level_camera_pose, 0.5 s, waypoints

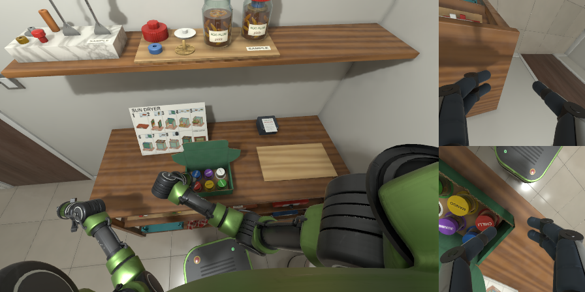R -146 811 283, -1 100 -1, -63 -1 -77, 48, tips 0 -33 145, 12 32 146, -12 32 146. L -621 802 216, -44 82 35, -89 -38 -25, 66, tips 0 42 145, 12 -41 147, -12 -41 147. Base. Camera 939, 1 83 56, 100 -1 0
R463703321499600499437499423048t500500500i500500500m500500500 L345701304456582535411462475066t500500500i500500500m500500500 B500500500

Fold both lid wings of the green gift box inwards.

R464703321498600499437498423049 L346700305455582535411462475067 B501497499
